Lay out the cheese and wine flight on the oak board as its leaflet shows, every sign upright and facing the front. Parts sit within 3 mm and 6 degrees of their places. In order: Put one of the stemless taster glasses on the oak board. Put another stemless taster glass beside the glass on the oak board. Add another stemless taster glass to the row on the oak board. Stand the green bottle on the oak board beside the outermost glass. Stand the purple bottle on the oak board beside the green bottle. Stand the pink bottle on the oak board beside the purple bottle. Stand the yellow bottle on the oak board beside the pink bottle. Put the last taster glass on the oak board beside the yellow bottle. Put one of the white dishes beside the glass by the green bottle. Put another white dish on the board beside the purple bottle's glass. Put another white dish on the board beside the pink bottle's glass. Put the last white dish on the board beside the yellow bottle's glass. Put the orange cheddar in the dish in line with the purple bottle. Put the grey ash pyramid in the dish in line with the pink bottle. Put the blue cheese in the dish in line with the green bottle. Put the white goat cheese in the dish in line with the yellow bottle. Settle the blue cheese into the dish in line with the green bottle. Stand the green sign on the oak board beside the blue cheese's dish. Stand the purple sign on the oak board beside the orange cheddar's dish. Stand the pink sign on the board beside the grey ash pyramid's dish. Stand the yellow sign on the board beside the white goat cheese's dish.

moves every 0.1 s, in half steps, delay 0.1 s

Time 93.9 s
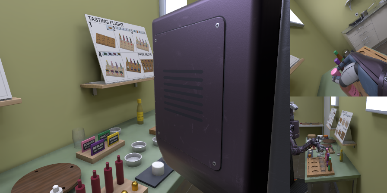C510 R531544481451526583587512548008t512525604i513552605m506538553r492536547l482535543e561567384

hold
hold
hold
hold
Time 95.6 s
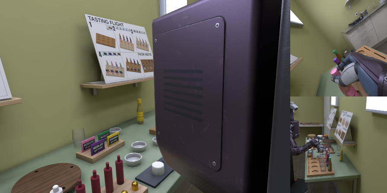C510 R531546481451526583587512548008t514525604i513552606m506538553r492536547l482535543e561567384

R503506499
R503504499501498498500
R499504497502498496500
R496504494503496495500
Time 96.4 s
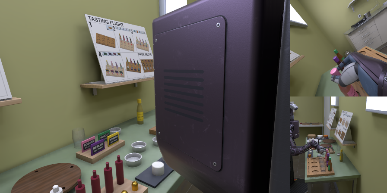C510 R530547480449525582585504552008t515524604i513552605m506538553r492536547l482535543e564569382

R490510497502496492500
R493510496
hold
R495510497
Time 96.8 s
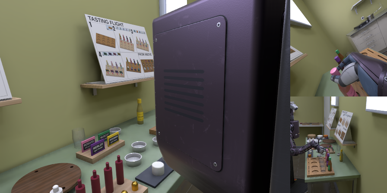C510 R529547480448525582585500553008t515525604i513552606m506538553r492536547l482535543e564569381

hold
R496510500498500499500
R496510500t500528488i506471485
hold
R496506498
R501500498496498503500
R503498499495498506500
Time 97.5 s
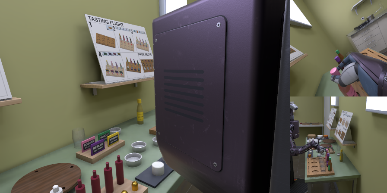C510 R529547480448525581584500554008t515525604i513552606m506538553r492536547l482535543e564569381

R504500502494500508500
R503500504493500510500
R503498504493500510500
R503496504493500510500
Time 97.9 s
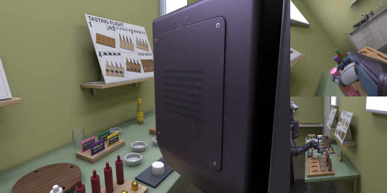C510 R530547480446526580584508554008t513525604i513552605m506538553r492536547l482535543e564568382

R503494504495500506500
R501490503496500503500
R500486500e506492510
R499484497
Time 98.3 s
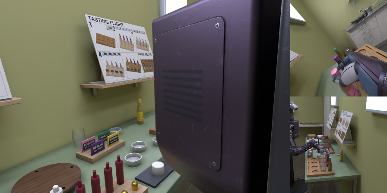C510 R531546481445527579584512553008t511525604i513552605m506538553r492536547l482535543e564567384

R499486497
R499488497
hold
R499494497
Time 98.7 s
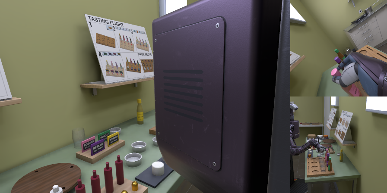C510 R531544481445527579584512553008t511525604i513552605m506538553r492536547l482535543e564566385

hold
hold
hold
Rt506528488
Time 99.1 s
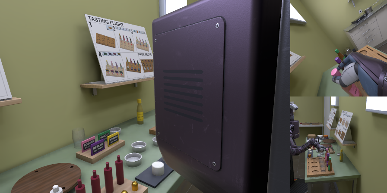C510 R531544481445527579584512553008t511525604i513552606m506538553r492536547l482535543e564566385

hold
hold
hold
hold
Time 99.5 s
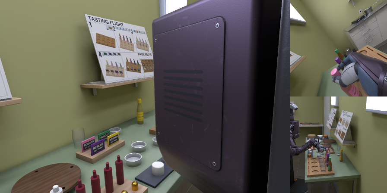C510 R531544481445527579584512553008t512525604i513552605m506538553r492536547l482535543e564566385

R498500495
hold
R496502495
R495504497
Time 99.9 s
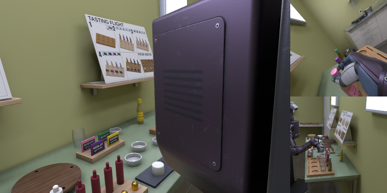C510 R531544481445527579584512553008t512525604i513552605m506538553r492536547l482535543e564567384

R495506497
R496506498
R498506499
R501506498
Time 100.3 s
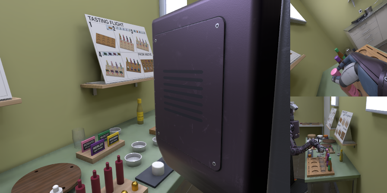C510 R530546481445527579584512553008t512525604i513552605m506538553r492536547l482535543e563567384

R501506498
R501504498504500497500
R497504496505500496500
R496506494506500492500
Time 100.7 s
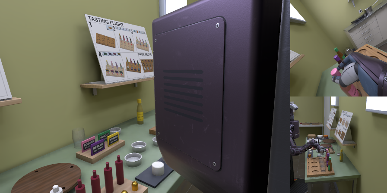C510 R530547481446526580584510554008t513524604i513552605m506538553r492536547l482535543e564568383

R495508493506500492500
R493508492506500492500
R492508494505500491500
R493508496504500493500
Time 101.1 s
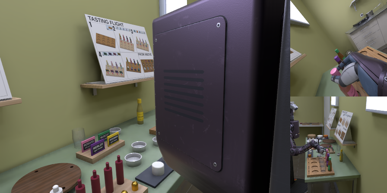C510 R530547480447525581584503554008t514524604i513552605m506538553r492536547l482535543e564569382

R495510497
hold
R496508498498500499500
hold
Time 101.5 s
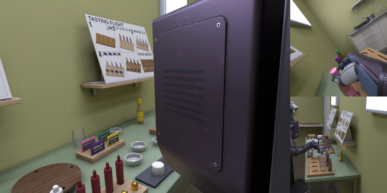C510 R529547480448525582584500554008t515524604i513552605m506538553r492536547l482535543e564569381

hold
R499502497497500501500
R503498499496500503500
R504498502493500505500
R504498505492500507500
R504496505493500510500
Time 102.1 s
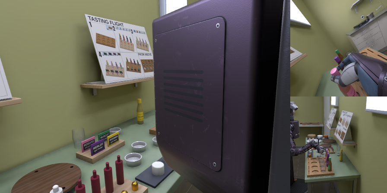C510 R530547480447526581584505554008t514524604i513552605m506538553r492536547l482535543e564568382

R504496505493500510500e506492510
R503492504494500508500
R502490501495500504500
R501486498
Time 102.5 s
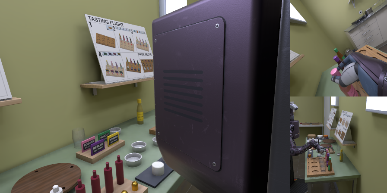C510 R531547481446527580584511553008t513524604i513552605m506538553r492536547l482535543e565567384

R499484497
R499486497
R499488497
R499490497
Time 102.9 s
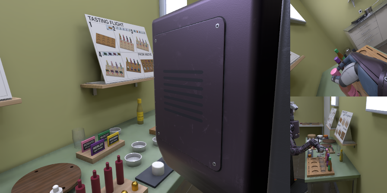C510 R531544481446527580584512553008t513524604i513552605m506538553r492536547l482535543e564566385

R499492497
hold
hold
Rt502529488
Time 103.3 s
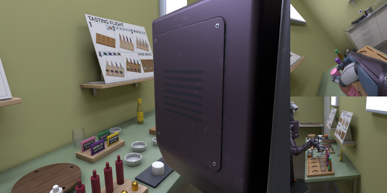C510 R531544482446527580584512553008t513524604i513552605m506538553r492536547l482535543e564566385

hold
hold
hold
hold
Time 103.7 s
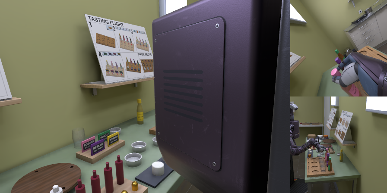C510 R531544482446527580584512553008t510524604i513551605m506538553r492536547l482535543e564566385

Rt507529488
R497500496
R496502495
R494504495
